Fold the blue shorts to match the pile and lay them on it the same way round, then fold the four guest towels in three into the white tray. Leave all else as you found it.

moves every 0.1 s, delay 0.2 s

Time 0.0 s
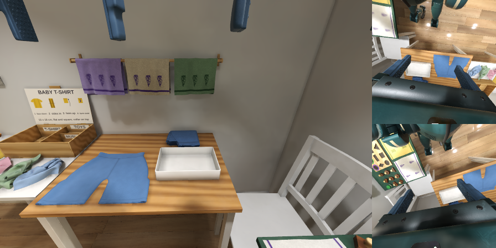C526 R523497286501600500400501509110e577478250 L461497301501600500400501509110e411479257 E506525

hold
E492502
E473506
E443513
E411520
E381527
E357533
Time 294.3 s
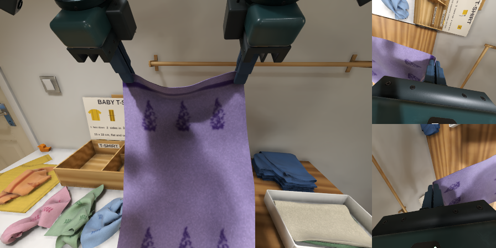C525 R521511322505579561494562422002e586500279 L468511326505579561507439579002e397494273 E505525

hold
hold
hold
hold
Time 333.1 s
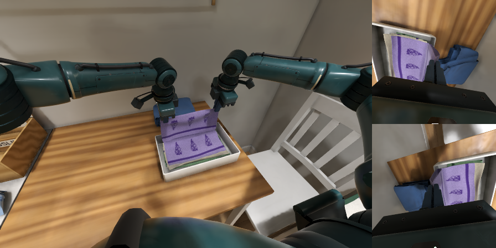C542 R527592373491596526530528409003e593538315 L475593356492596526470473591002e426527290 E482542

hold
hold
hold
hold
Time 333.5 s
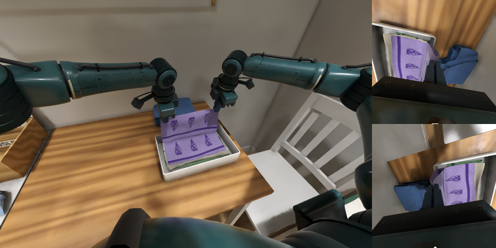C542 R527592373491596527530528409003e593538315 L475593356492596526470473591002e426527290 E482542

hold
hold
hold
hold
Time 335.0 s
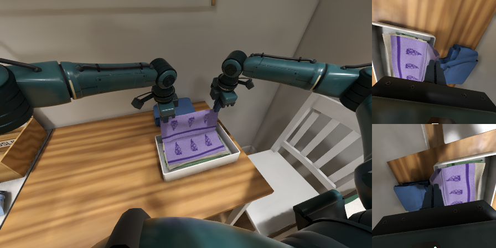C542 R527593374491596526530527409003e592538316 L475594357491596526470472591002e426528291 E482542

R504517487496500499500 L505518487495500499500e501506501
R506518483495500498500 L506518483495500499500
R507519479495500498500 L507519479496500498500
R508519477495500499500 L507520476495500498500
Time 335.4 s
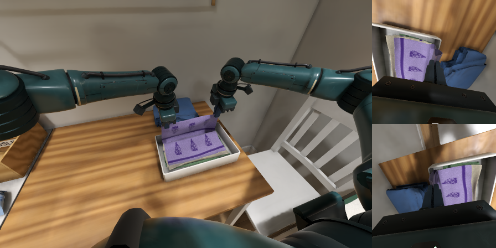C542 R528600369493598521531522407003e593540315 L477601352493598520469478593002e426531291 E482542

R508521475496500499500 L508520475496500499500
R508522475497500499500 L508521475496500499500
R508523474497500499500 L508523474497500499500e497506500
R508522475496500499500 L508522475497500499500e498507500
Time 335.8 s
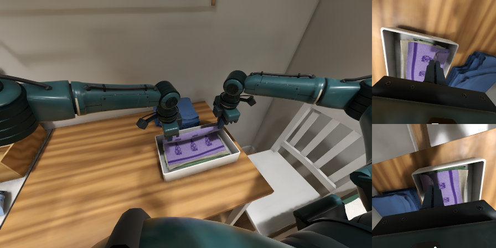C542 R532609359495599515531516406003e597543312 L480609342495599515469484594002e424534291 E482542

R508521476496500499500 L508521476497500499500e499506500
R507519479497500499500 L507519479496500499500
R506516483497500499500 L506516483496500499500
R505513486497500499500 L505513486497500499500
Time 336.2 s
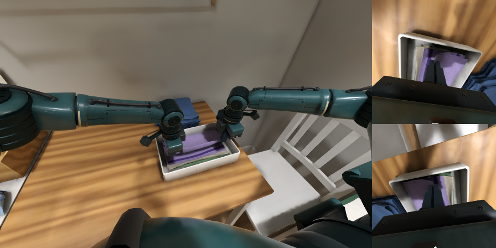C542 R535618349496599511531511406003e601546309 L483618332496599511469489594002e424537291 E482542

R504511489497500499500 L504511489498500499500
R503509491498500499500 L503509491498500499500
R501505495 L501505495
R500502498
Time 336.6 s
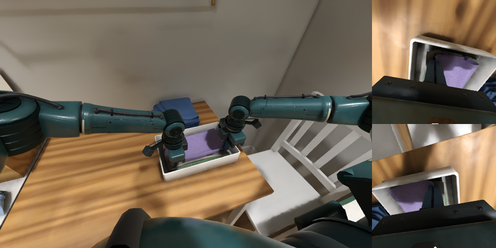C542 R537622344498600507531507405003e602547308 L485623327498600507469493595002e424540291 E482542

hold
hold
R500500500500500500510 L500500499500500500510
R500500499499500500500 L501500499499500500500
R501500498 L501500499
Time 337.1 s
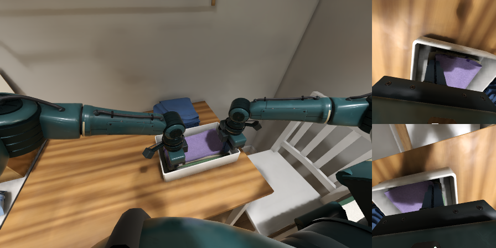C542 R537623344498600507531507405003e602547308 L485624327498600507469493595002e424540291 E482542

R501500499499500500506 L501500499499500499506
R501500498 L500500498
R500498498499500499500 L500499498
R500492498 L501492498499500500500
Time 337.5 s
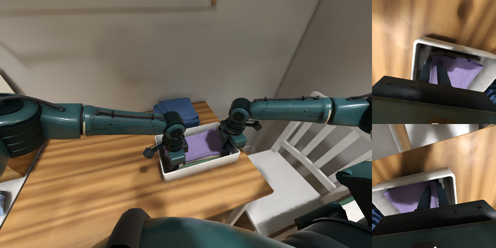C542 R537623343498600506531506405019e602547308 L485624326498600506469494595018e424541291 E482542

R500484499499500500500e502492499 L501484498
R501475498499500500500e504490497 L500475498499500500500
R501469497499500500505e505489496 L500470497499500500505
R498468495 L498468495
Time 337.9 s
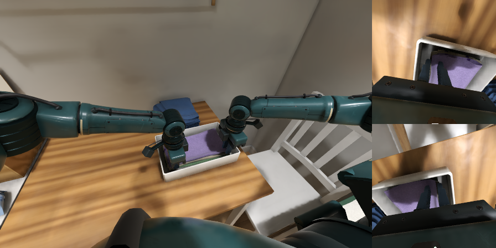C542 R537618342498600504531505405019e603545307 L486619325499600504469495595018e423537291 E482542

R494470493501500500508 L494470492501500500508
R489470489 L488469489
R485471486501500500504 L485470486501500501503e481477490
R482473484501500500500 L482474484501500501500e479477488
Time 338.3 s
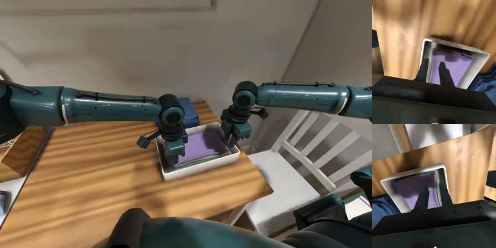C542 R536605340498600505531505405027e604541306 L484606323499600505469495595027e417530289 E482542

R480477483502500500500 L481477483501500501500
R479482483502500501500 L479482483501500500500
R478486483501500501504 L479486483502500501504
R477488482501500501500 L477488482502500501500
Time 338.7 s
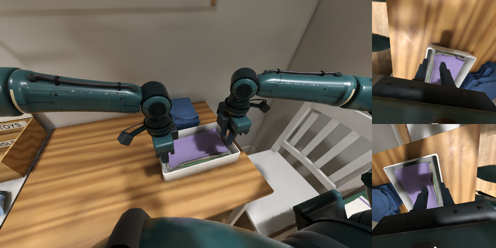C542 R528595333498600508531508405031e601538309 L477595316498600507469493595030e408522283 E482542

R475488482502500501500e483490513 L476489481
R474489481 L474490481501500501500e476490481
R472491480501500500503 L472491480502500501504e474490478
R470492479502500500500 L470492479e472492475
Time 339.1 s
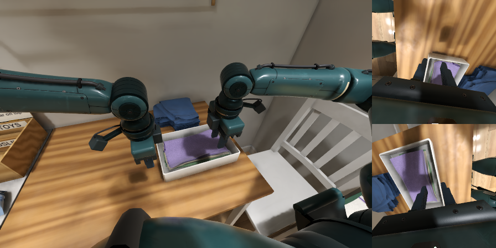C542 R518589326497599510531510405035e594534315 L467590308497600509469490594034e398517276 E482542

R468494478502500501500 L469495478501500500500
R466495477502500501500 L467496477501500501500
R467497478 L468497478501500501500
R478499485501500501500 L479498485501500501500
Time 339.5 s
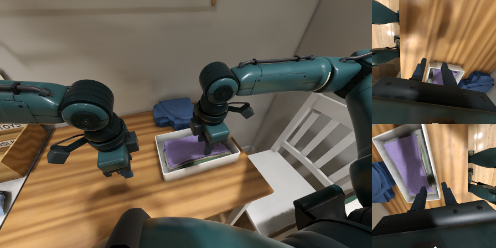C542 R506586316496599512531513406038e580531322 L454587299497599512469487594038e386516265 E482542

R493500495500500501503 L492500495500500501503
L500500500
hold
hold
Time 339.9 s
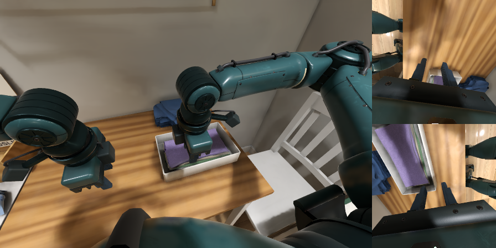C542 R498586311496599513531514406041e573530324 L447587295496599513469486594041e381516259 E482542

hold
hold
E502500
E515498
E539493
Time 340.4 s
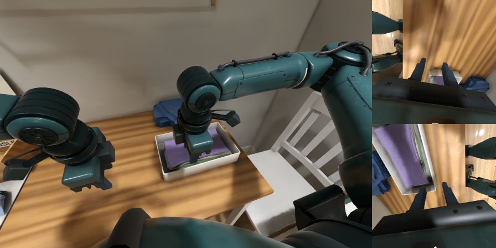C542 R498586311495599513531514406041e573530324 L447587294495599513469486594041e381516259 E482542

E572488
E604482
E631477
E650473
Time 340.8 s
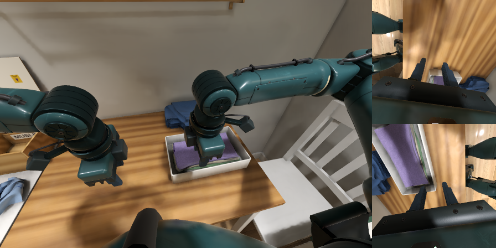C541 R513587309498599514514514402041e589531309 L459587302498599514486486598041e388517279 E492540

E659472
E658472
E646475
E626478
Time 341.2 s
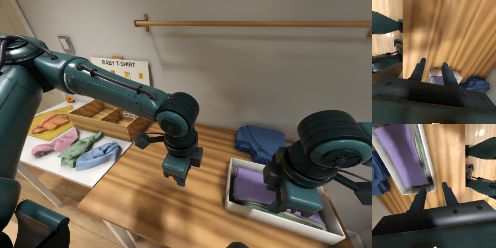C534 R557589283506599512454514413041e619533239 L509590309506599512546486588041e438519332 E528534

E597483
E562489
hold
hold
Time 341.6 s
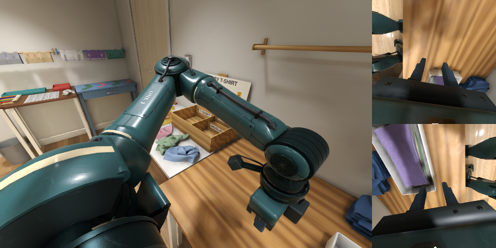C529 R577591245512599508416514447041e608535176 L548592291511599508584486553041e498522346 E558529

hold
hold
hold
hold
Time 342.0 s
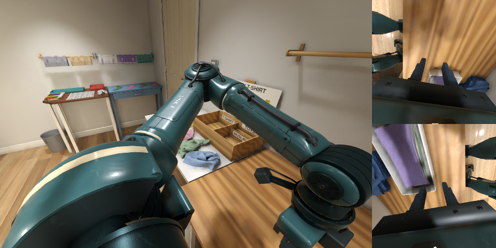C528 R578591239512599507412514454041e604536168 L552592287512599507587486547041e506522346 E562528

hold
E490503
E466509
E432519
E399528
E373535
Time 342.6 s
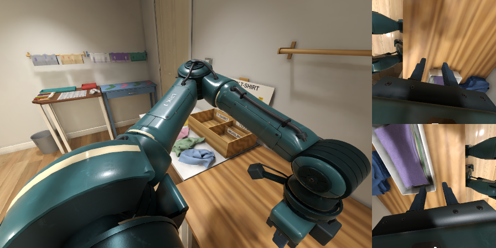C530 R576591248511599508418514444041e610535180 L545591293511599508582486556041e493521346 E556530

E357539
E354540
E366537
E390530
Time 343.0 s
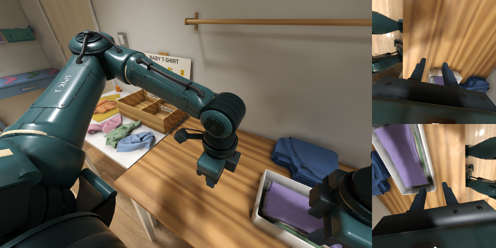C539 R553587289505599513460514409041e617531249 L503588310505599513539486591041e430518327 E523539

E425521
hold
hold
hold
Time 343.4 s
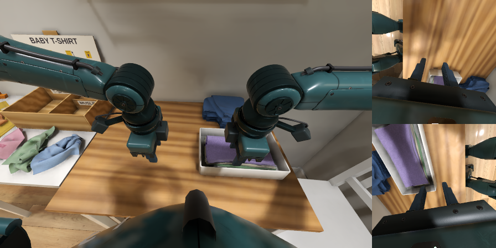C545 R526585306500599514498514401041e601529294 L471586307500599514502486599041e398515296 E501545

hold
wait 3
B499502500
B496506500
R499500500 B492512500
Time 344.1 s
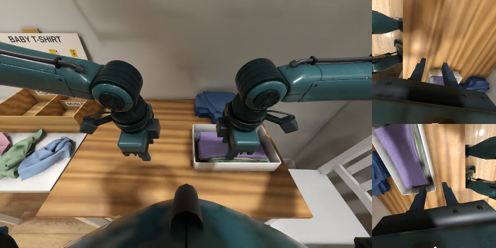C545 R524585307500599514500514401041e599529296 L470586307500599514500486599041e396515294 E500545

B488518500
B484524500
B480528500
B478532500
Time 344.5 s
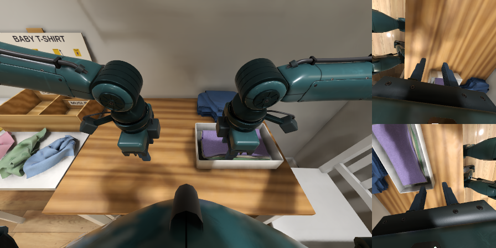C545 R524585307500599514500514401041e597529295 L470586307499599514500486599041e395515293 E500545

B476535499
B475537499
B475536500
B476535500
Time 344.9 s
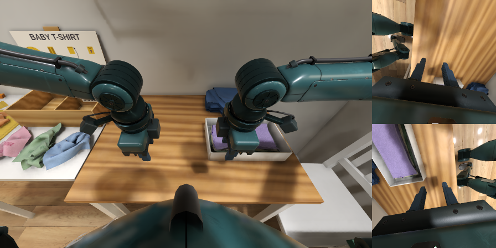C545 R524585307500599514500514401041e597529295 L470586307500599514500486599041e395515293 E500545

B477533500
B479530500
B482526500
B486521500
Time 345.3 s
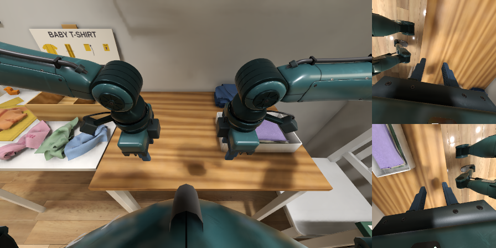C545 R524585307500599514500514401041e598529295 L470586307500599514500486599041e395515293 E500545

B490515500
B494509500
hold
B500502500
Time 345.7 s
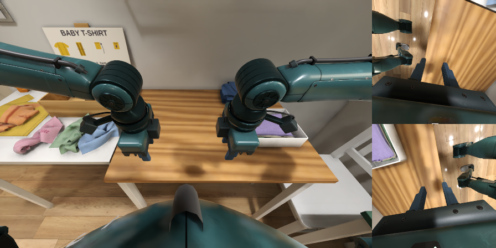C545 R524585307500599514500514401041e599529296 L470586307500599514500486599041e396515294 E500545

B500503500
B500506500
B500508500
B500511500
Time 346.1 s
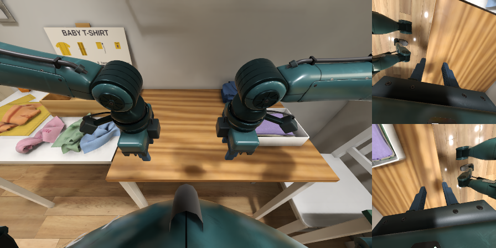C545 R524585307500599514500514401041e599529296 L470586307500599514500486599041e396515294 E500545

B500513500
B500515500
B499517500
B499519500
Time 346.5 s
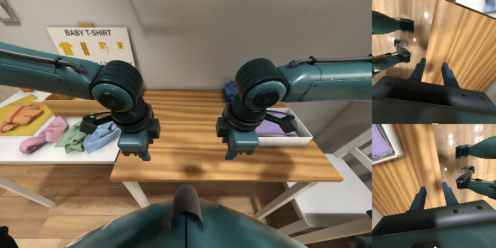C545 R524585307500599514500514401041e598529296 L470585307500599514500486599041e396515294 E500545

B500521500
B501523500
B500524500
B500526500
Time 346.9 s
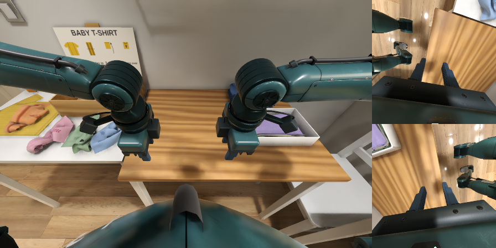C545 R524585307500599514500514401041e598529296 L470585307500599514500486599041e395515294 E500545

B500528500
B500530500
L499500500500500499500 B500531501
L500500500 B500532501
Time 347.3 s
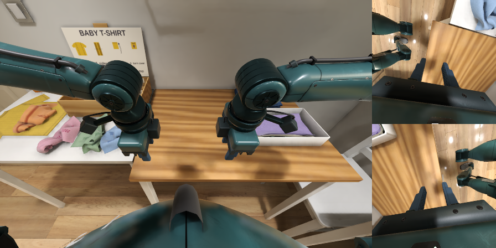C545 R524585307500599514500514401041e597529296 L470585307500599514500486599041e395515294 E500545

B500534500
B500536500
B500537500
B500537500
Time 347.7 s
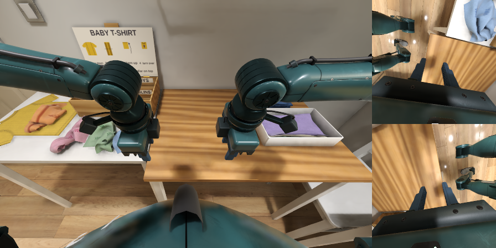C545 R524585307500599514500514401041e597529296 L470586307500599514500486599041e394515294 E500545

B500538500
B500540501
B500541501
B500541500
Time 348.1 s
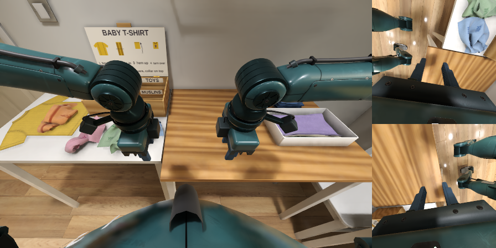C545 R524585307500599514500514401041e597529296 L470586307500599514500486599041e394515294 E500545

B500542500
B500541500
B500542500
B500542500
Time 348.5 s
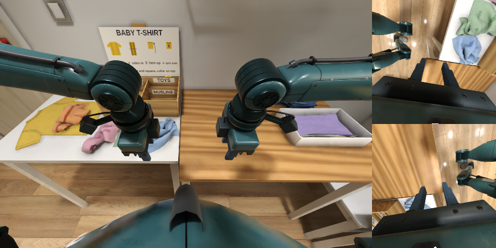C545 R524585307500599514500514401041e597529296 L470586307500599514500486599041e393515294 E500545

B500543501
B500543501
B500542500
B500541500
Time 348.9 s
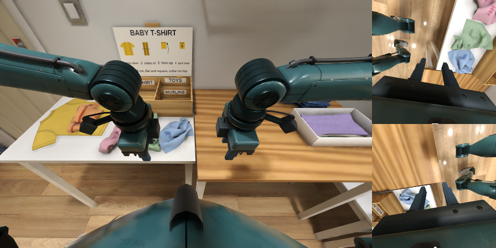C545 R524585307500599514500514401041e597529296 L470586307500599514500486599041e394515294 E500545

B500541500
B500541501
B500540500
B500539500
